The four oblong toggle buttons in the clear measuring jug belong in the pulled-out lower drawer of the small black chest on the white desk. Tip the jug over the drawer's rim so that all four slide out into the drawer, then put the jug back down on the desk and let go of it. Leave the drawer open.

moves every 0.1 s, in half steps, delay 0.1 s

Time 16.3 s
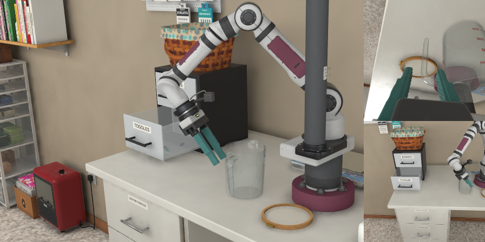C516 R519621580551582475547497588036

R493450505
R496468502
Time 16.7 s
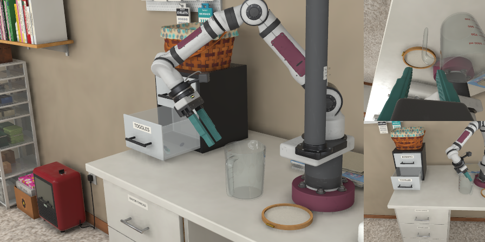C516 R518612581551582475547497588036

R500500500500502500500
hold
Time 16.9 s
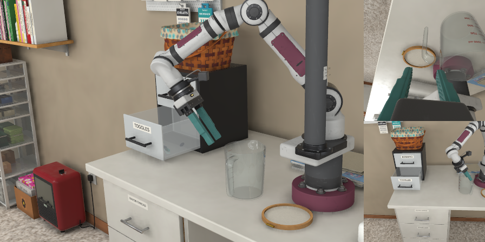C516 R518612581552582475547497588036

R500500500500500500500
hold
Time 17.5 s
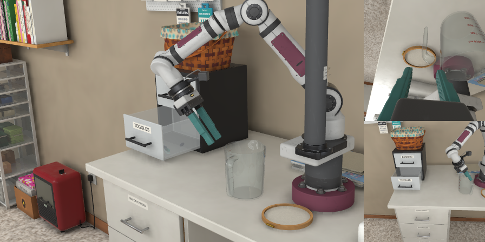C516 R518612581551582475547497588036

hold
hold
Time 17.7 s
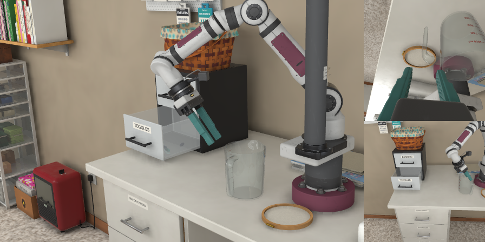C516 R518612581551582475547497588036

hold
hold
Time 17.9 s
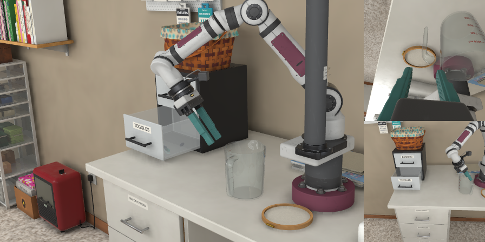C516 R518612581551582475547497588036

done
